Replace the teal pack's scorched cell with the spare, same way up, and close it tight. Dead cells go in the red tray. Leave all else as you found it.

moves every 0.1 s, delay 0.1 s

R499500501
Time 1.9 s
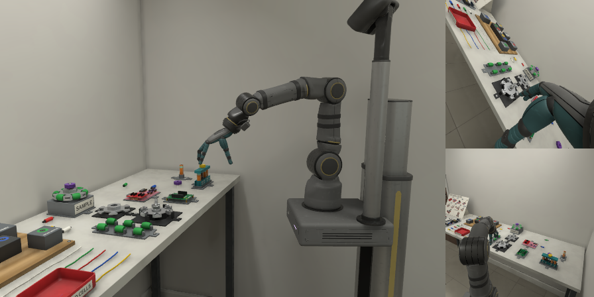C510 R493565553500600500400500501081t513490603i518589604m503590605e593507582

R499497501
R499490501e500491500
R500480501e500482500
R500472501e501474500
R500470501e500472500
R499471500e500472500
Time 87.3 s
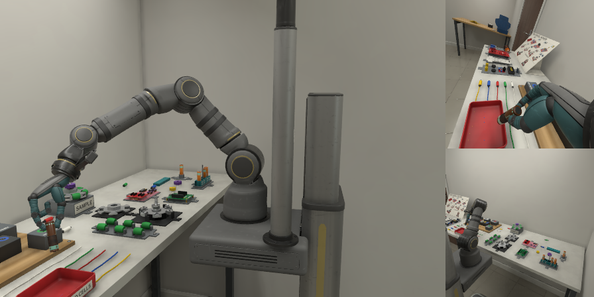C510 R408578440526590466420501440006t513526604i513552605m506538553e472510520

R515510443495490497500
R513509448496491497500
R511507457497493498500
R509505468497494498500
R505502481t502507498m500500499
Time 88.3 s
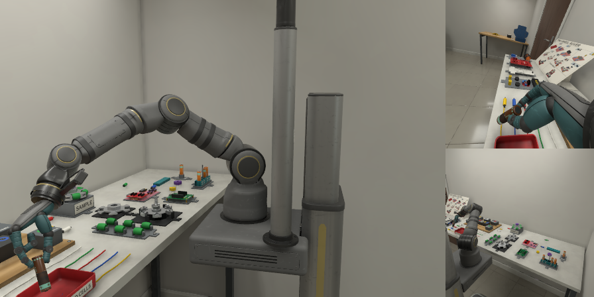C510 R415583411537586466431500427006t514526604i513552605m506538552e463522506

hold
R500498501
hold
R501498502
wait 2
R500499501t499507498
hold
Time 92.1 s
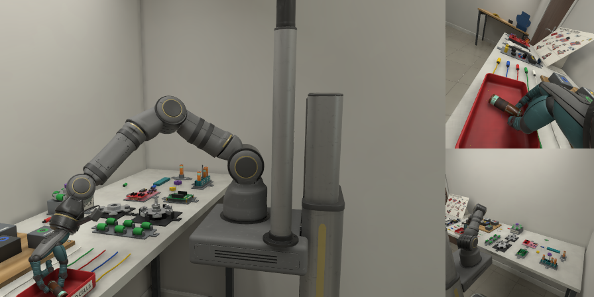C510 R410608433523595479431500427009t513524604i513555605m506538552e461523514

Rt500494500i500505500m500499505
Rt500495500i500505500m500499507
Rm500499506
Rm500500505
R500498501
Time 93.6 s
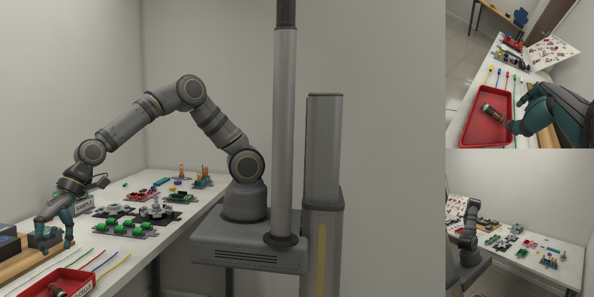C510 R412586442510599488425500434019t512518604i513561605m506536562e479505513

R515489567502519501500
R515492569502520501500
R515494570502521501500
R515494570502521500500
R516494570502521500500
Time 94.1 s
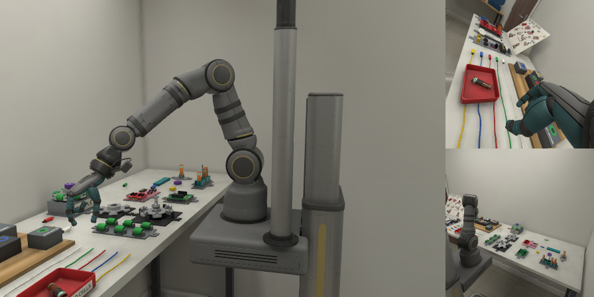C510 R417582467505599488410499455019t512518604i513561605m506536562e495497518

R516494571502521500500
R516494571502521500500
R516493570502521499500
R515493570502521499500
R515493570502521499500
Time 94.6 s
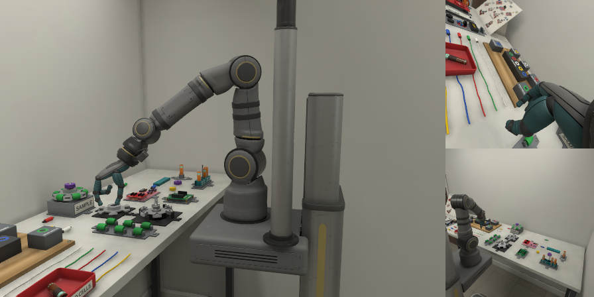C510 R424580495501599489401500484019t512518604i513561605m506536562e514493515

R515494570502521500500
R515494570502521500500
R515494570502521499500
R515493570502521499500
R515494570503521499500
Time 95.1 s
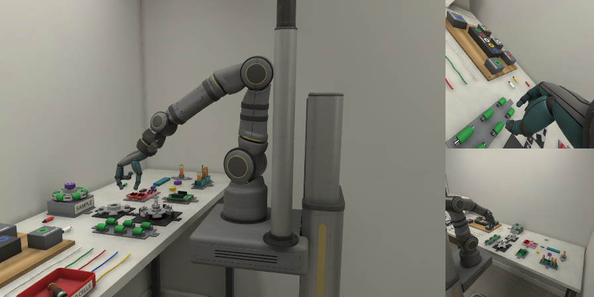C510 R430577524499600491401500515019t512518604i513561605m506536562e524494511

R515493570503521499500
R515494570502522499500
R515493570502522499500
R515494569502521499500
R514493569502521499500
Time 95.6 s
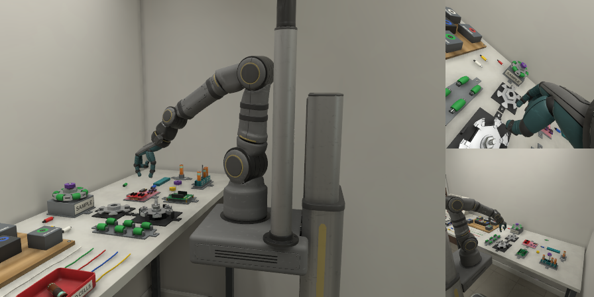C510 R436574553497600494410500544019t512518604i513561605m506536562e523494510

R514494569502521499500
R514494570502521499500
R515494570502521499500
R515493569502521498500
R515493569502521498500
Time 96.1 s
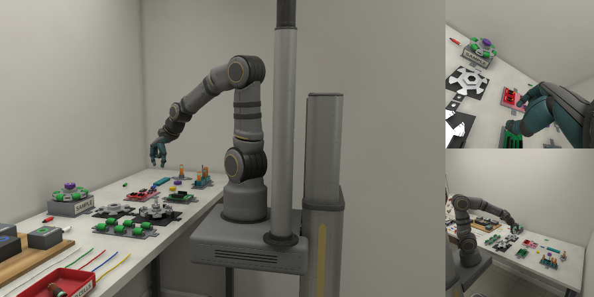C510 R442571582498600497427500569019t512518604i513561605m506536562e516493516

R514493568502521499500
R514494567502520499500
R513495560501519499500
R511495553501516499500
R508496541501513499500
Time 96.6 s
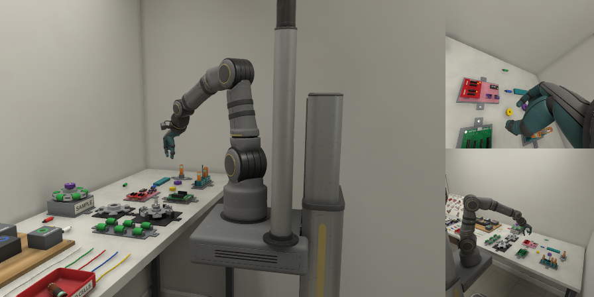C510 R448569609499600499450501586019t512518604i513561605m506536562e509494529

R506497531501509499500
R503498518501506499500
R501499509
hold
hold
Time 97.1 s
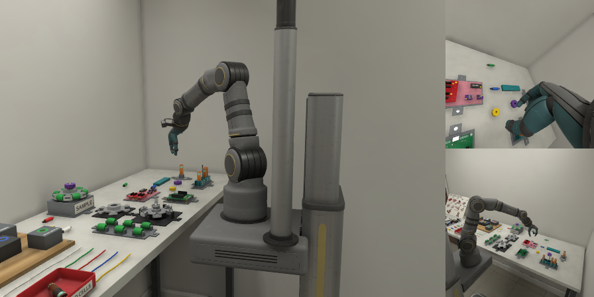C510 R450568619500600500460500592019t512518604i513561605m506536562e506496536

hold
hold
hold
hold
R499500499
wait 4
B500497500
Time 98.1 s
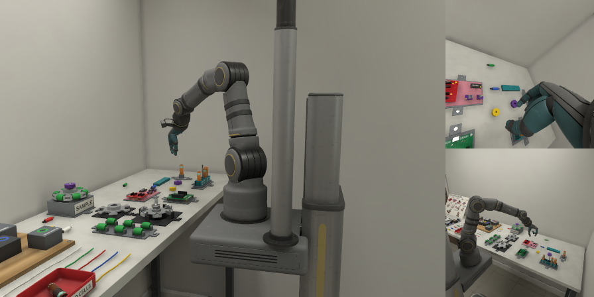C510 R449568619500600500460500591019t512518604i513561605m506536562e506496536

B499487500
B498472500
B497458500
B496448500
B496442500
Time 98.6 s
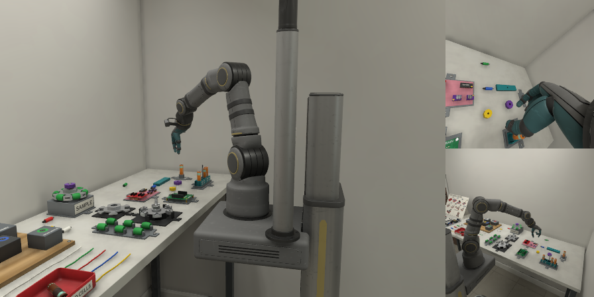C510 R452568629500600500460500592019t512518604i513561605m506536562e509496546

R500500500 B496439500
B496440500
B496445499
B496453499
B497464500
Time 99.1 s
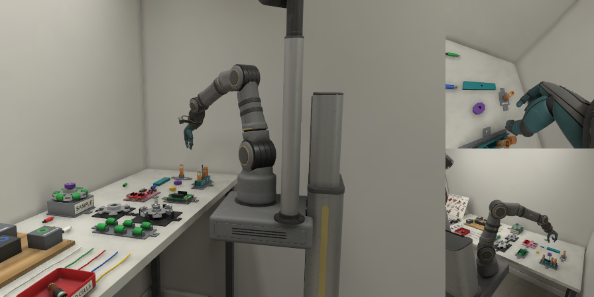C510 R462568659500600500460500592019t512518604i513561605m506536562e518496576

B498478501
hold
hold
hold
hold
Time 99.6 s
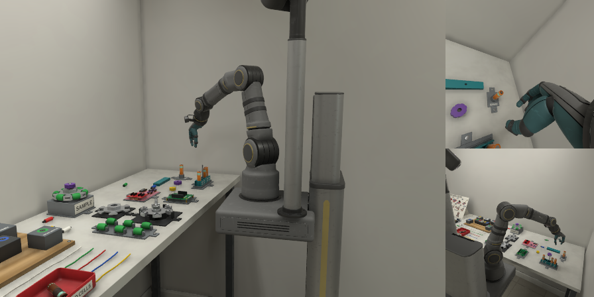C510 R465568669500600500460500591019t512518604i513561605m506536562e521496585

hold
hold
R496502504498500503500
R493504509497500507500
R489506516495500512500
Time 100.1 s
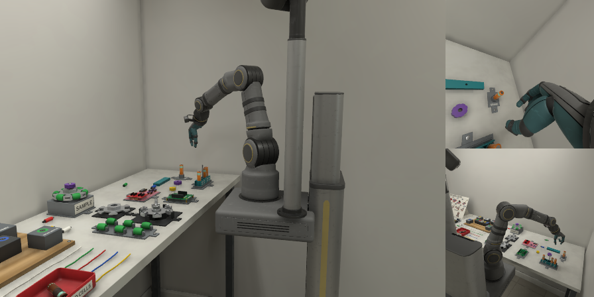C510 R464568669499600499460501591019t512518604i513561605m506536562e521497587

R486507520494500516500
R483509524492500519500
R482510526491500520500
R481511527491500521500
R481511527491500522500
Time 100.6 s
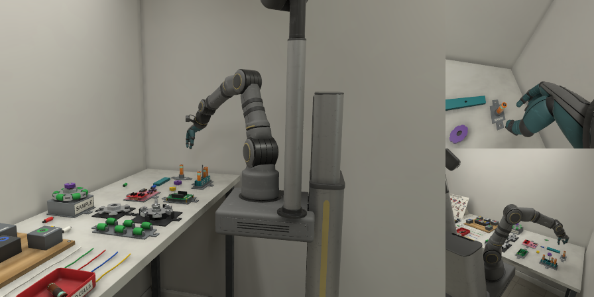C510 R458571676478597490459501591019t512518604i513561605m506536562e521500596

R480512527492500522500
R481514526492500521500
R486523520494500516500
R491531513496501511500
R496534506
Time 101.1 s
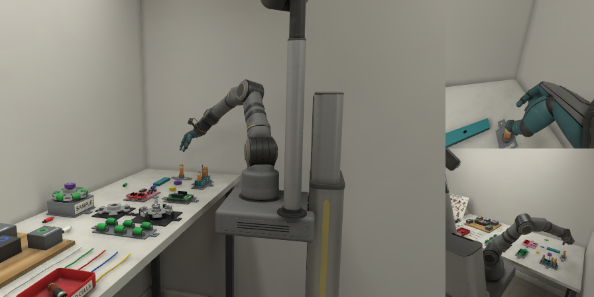C510 R450577687452585478459500591019t512518604i513561605m506536562e525511613

R498531502
R499521500
hold
hold
hold
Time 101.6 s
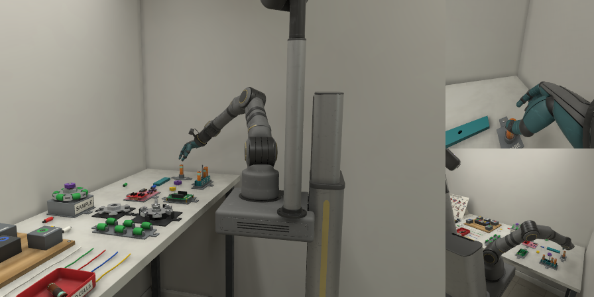C510 R449588688448582477460500592019t512518604i513561605m506536562e527517619

hold
R499505500
R500511500499499500500
R500516500
R501517500
R501517499
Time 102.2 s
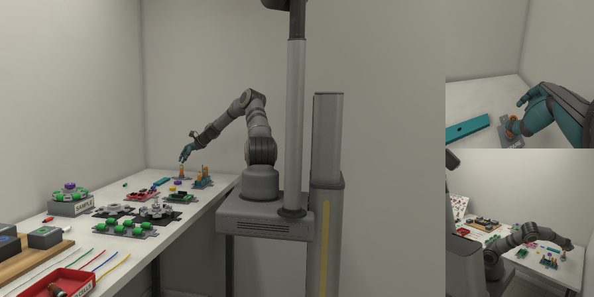C510 R449591688448582476459500591019t512518604i513561605m506536562e528519620

R501516499
R500511499
R500506500
hold
hold
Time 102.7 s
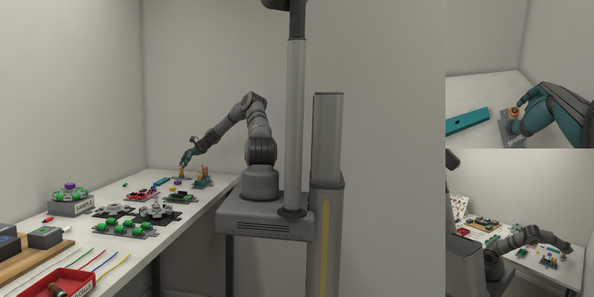C510 R449597688448582476459501591019t512518604i513561605m506536562e529522622

hold
Rt500502500i500498500
Rt500504500i500496500
Rt500504500
Rt500504500i500496500
Rt500503500i500496500
Rt500503500i500496500
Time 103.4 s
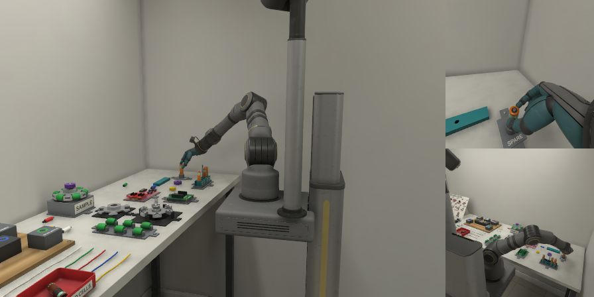C510 R449597688448582476459501591013t513522604i513557605m506536562e529522623

Rt500503500i500496500
Rt500503500i500496500
Rt500503500i500496500
Rt500501500i500498500
Rt500506498i501495498m500500499
Rt500507498i501493498m500500497
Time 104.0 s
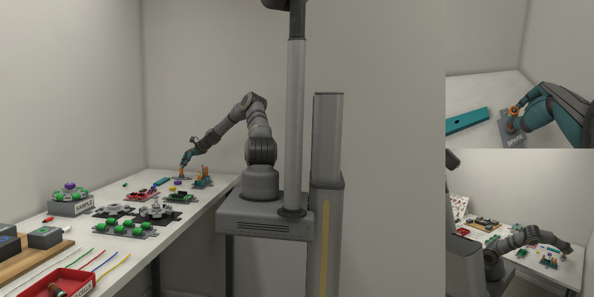C510 R449597688448582476459500591007t513525605i513553606m506536562e529522623

R499499500t500509498i501492498
R499495500t501508498m500500497
R499490500m500500497
R500486500
R500484499
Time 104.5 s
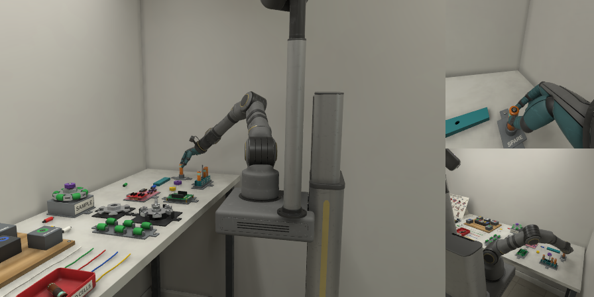C510 R449595688448582476459501591006t513526604i513552605m506537557e528520622

R500485499m500500497
R500486500
R500490500
Rm500501498
hold
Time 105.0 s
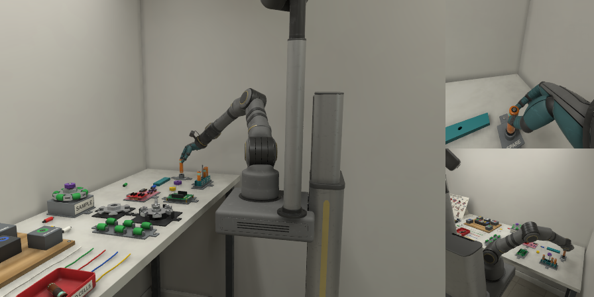C510 R449590688448582476459500591006t513526604i513552605m506537554e528518620

R499499500
hold
hold
R506499501502500497500
R513499502503500493500
R523498504505500488500
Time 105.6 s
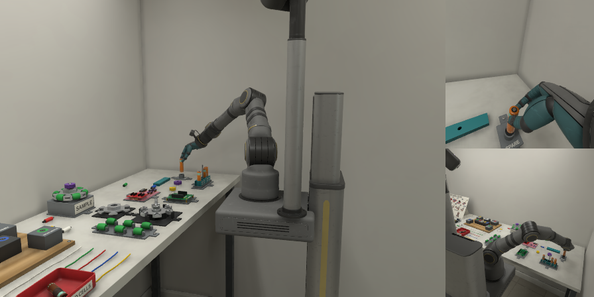C510 R450589688449583477459500591006t513526604i513552605m506538553e528518619

R529499505507500485500
R535499507509500481500
R538499507509500479500
R540497508510500478500
R540497508509501478500
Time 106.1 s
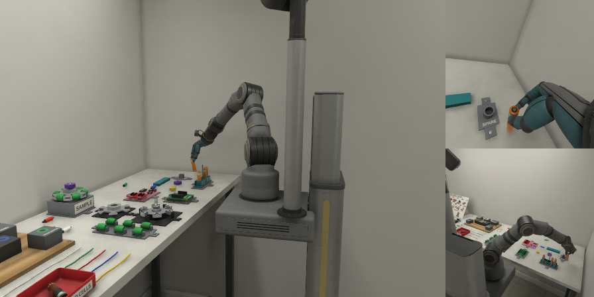C510 R464590691470595487459500591006t513526604i513552605m506538553e525512614

R538498507509500480500
R533501506508500482500
R525509504506500486500
R515517503504500491500
R507524501
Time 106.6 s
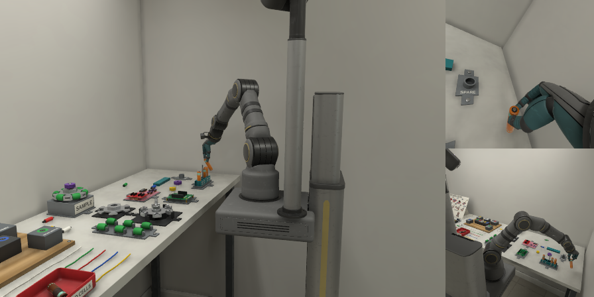C510 R479591694495600498459500591006t513526604i513552605m506538553e520508608

R501525500
R494523497
R488520495
R485517494
R486517494
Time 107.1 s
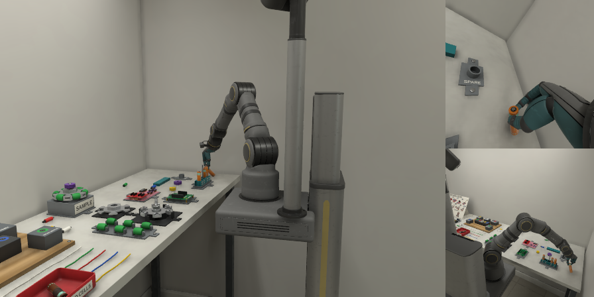C510 R477600693498600499459500591006t513526604i513552605m506538553e518510610

R488516495
R491516496
R493515497
R495513497
R496509498
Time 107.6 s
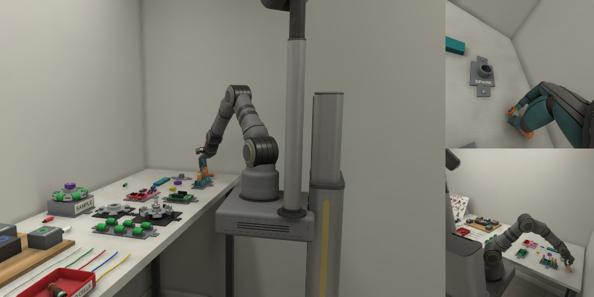C510 R473607692498600499459500591006t513526604i513552605m506538553e514513612

hold
Rt500506499i501493498
Rt500505499i501494498m500500501
Ri501493498
Rt501507498i501493498
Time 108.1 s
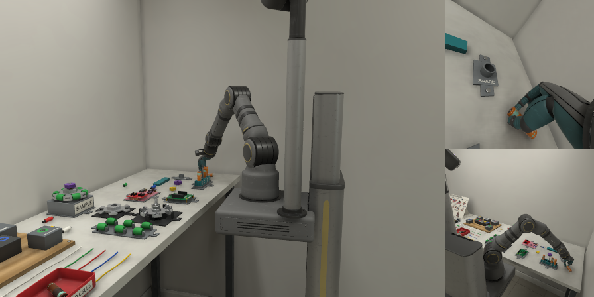C510 R473609691498600499459500591007t513525604i513551605m506538553e513514612

Rt501504499i501496499
Rt499500500i500501500m500500499
Rt500499500
Rt500498500i500502500
Rt500498500i500502500
Rt500497500i500503500
Rt500494500i499507500m500499504
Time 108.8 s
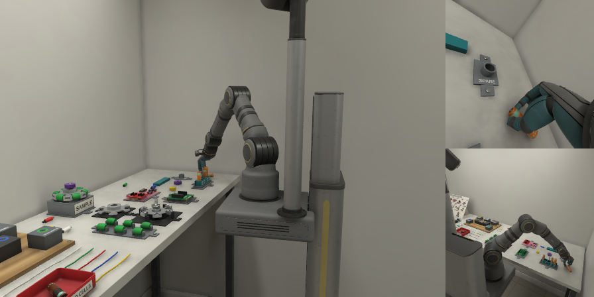C510 R473609691498600499459500591010t512523604i513554605m506538553e513514612

Ri500506500m500500505
Rm499500505
Rm499500505
Rm500499504
Rm500500502
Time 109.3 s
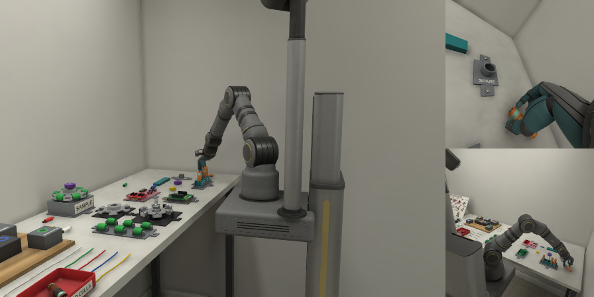C510 R473609691498600499459500591019t512518604i513561605m505537559e513514612

R501500501499500502500m500500502
R504500502497500505500
R508500503495500509500
R512500505494500514500
R514500506493500517500
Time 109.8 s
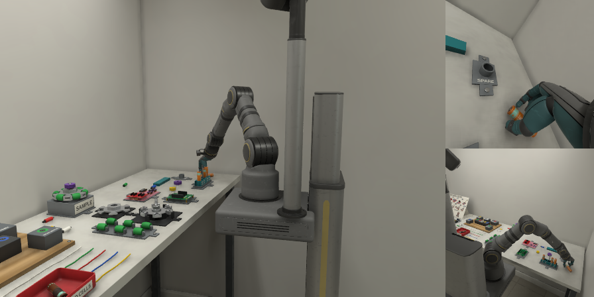C510 R474609692492600495459501591019t512517604i513561605m505537562e521515616

R515499507492501520500
R515498508491500521500
R516498508491500521500
R516498508492500520500
R515499507493500519500
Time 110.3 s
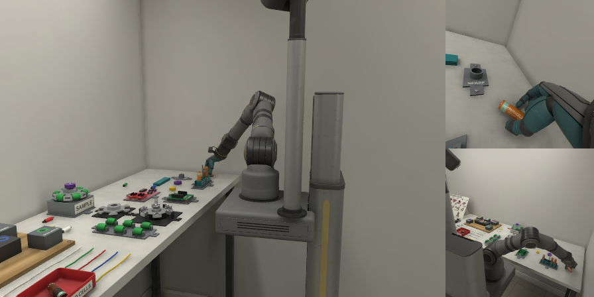C510 R479609694468593485459501591019t512517604i513561605m505537562e540522622

R513500506493500517500
R510500505494500513500
R507500503496500509500
hold
hold
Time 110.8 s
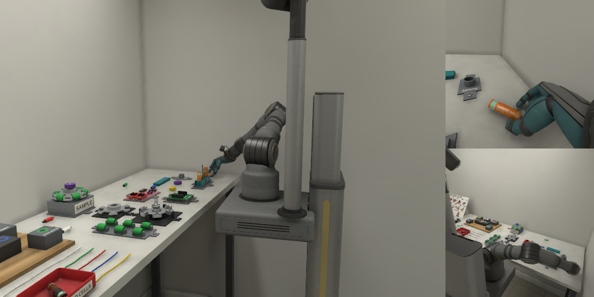C510 R483608696448582476459500591019t512517604i513561605m505537562e553532624

hold
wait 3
R498500499
hold
hold
hold
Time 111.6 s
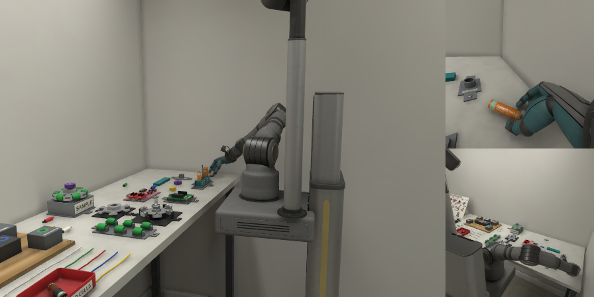C510 R484608696447581476459500591019t512517604i513561605m505537562e554533625

R500501500
R501503500500500501500
hold
hold
hold
hold
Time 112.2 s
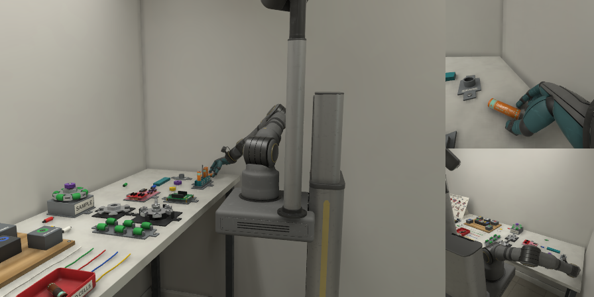C510 R484609696446581476459500591019t512517604i513561605m505537562e555534625

Rt501505500i500495500
hold
Rt501505500i500495500
Rt500504500i500494500
Rt500504500i500495500
Rt500504500i500494500
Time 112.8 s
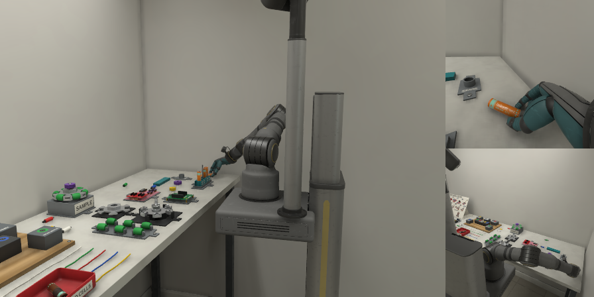C510 R484609696446581476459500591009t513524604i513554606m505537562e555534625

Rt499500500i500498500
Rt500502499i501496498m500500499
R498497499m500500498
R496491498t500505499i500495499
R494485497i500496500m500500498
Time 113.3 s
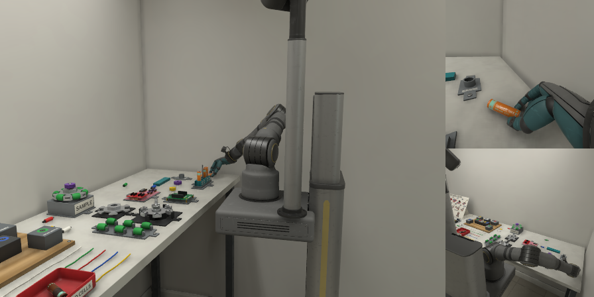C510 R484609696446581476459500591008t513524604i514551605m505537561e555534625

R492482496500500499500
R490482496
R487483495
R485483494
R485483493
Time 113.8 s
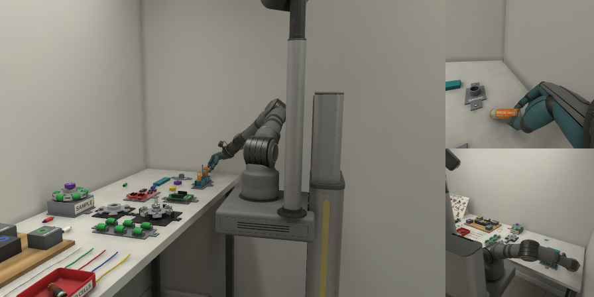C510 R480602694447581476459500591007t512524604i513552606m505537559e552529623

R487483494
R490481496
R494483498
hold
R499495499
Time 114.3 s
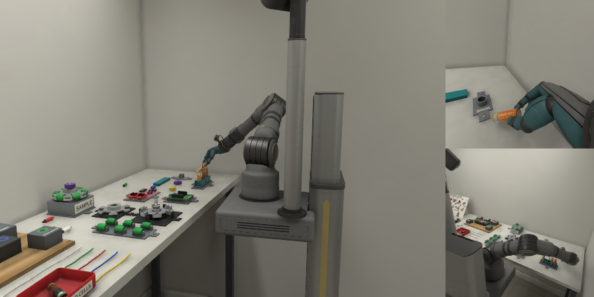C510 R476595693447581476459500591007t512525604i513552606m505537559e549523621

hold
hold
hold
Rt502505499i501494498m500500499
Rm500500498e494496499
Re488493499
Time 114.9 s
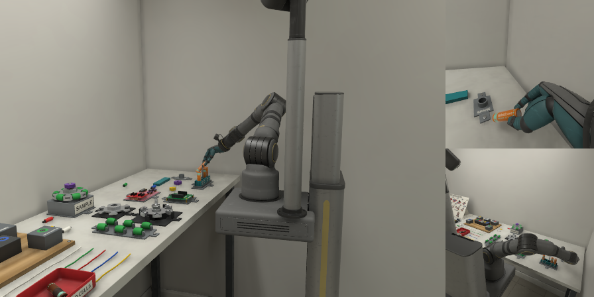C510 R476594692447581476459500591007t513525604i513551606m505537559e549523620

Re484490498
R499498500e482489497
R500487500e484486493
R500474500e487483489
R500460500
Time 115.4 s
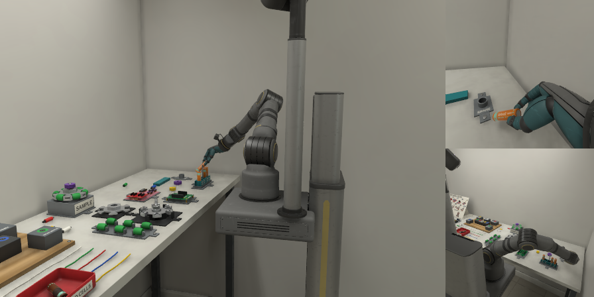C510 R476594692446581476459500591007t514524605i513551606m505537558e544519619

R499453499500499500500
R499451496501497498500
R499453491503495496500t500506499
R499464484506490493500t500507499
R500478477509487490500t500508498i501494498m500500499
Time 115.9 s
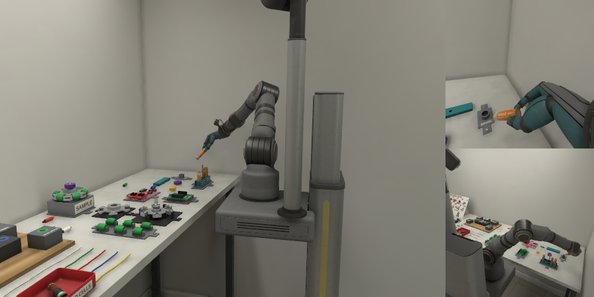C510 R476576691448582476457499590007t514524605i513551606m505537558e539510612

R500490472511484488500i501493498m500500498
R499496470512483488500t500509498i501492498m500500498
R499499469512483488500t501509497i502491497m500500498
R500500469513483489500t501508498i501491498m500500498
R500500468514483489500t501506498i501494498
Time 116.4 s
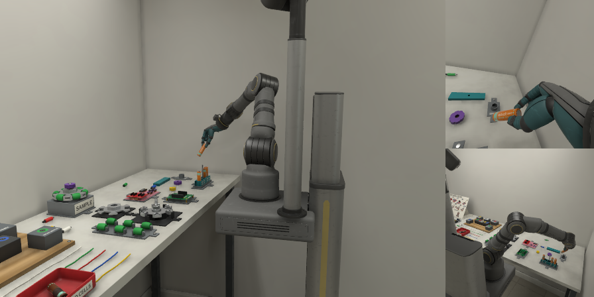C510 R477570679469593481437494577006t513525604i514551606m505537555e537502600

R501499468515483490500t501505499i500495499m500500501
R501499467515483491500t501506499i501494498
R501499467515483492500t501505499i501495499
R500500467516483493500m500500501
R501500467516483493500t501506498i501494498
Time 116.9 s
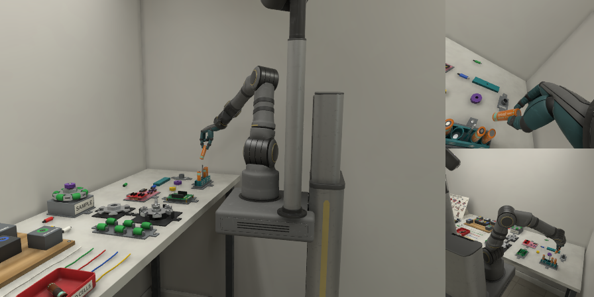C510 R478570668483598495420489560007t513525605i513551606m506537556e536497590

R501501467517484494500i500494498m500500501
R502502467517484495500t500505499
R502504470516485496500i500495499
R502507474514487498500
R501515482510491500500
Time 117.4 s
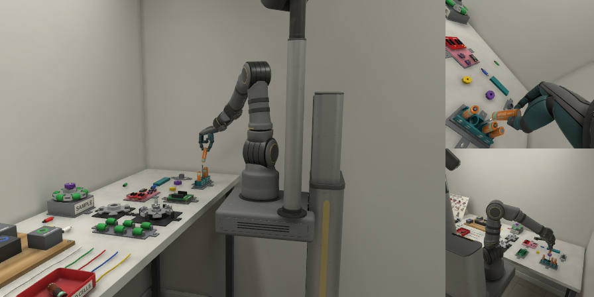C510 R479571655489598516408484536007t513524605i513551606m506537557e527494573

R501524490506495501500
R503530496503498503500
R504531498502500505500
R504528498502500507500
R504525499502500506500
